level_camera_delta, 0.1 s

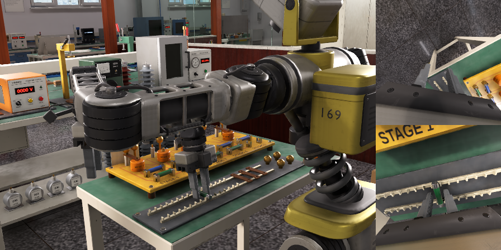R 21 463 986, 12 98 -13, 74 0 68, 27. L -229 334 854, 0 100 0, 5 0 100, 40. Base. Camera 483, -1 27 96, 100 3 0

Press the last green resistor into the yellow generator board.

R500500500500500500473 B500500500
